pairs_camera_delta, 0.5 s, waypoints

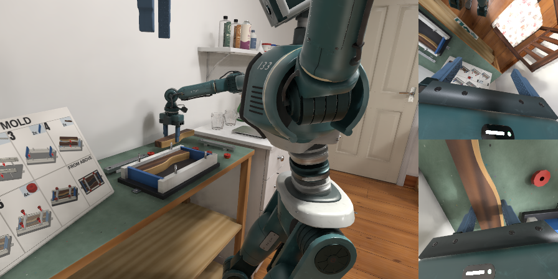R -182 -4 1297, -4 96 28, 89 16 -42, 53. L -86 -183 440, -4 96 28, -4 28 -96, 110. Base. Camera 1262, 4 -96 -28

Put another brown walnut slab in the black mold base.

R: position x=+25 y=-65 z=-91 rotation rx=+2.1 ry=-41.7 rz=-12.5 grip=-10 | L: position x=+0 y=+0 z=+0 | base forward=+0 left=+0 turn_left=+0.0
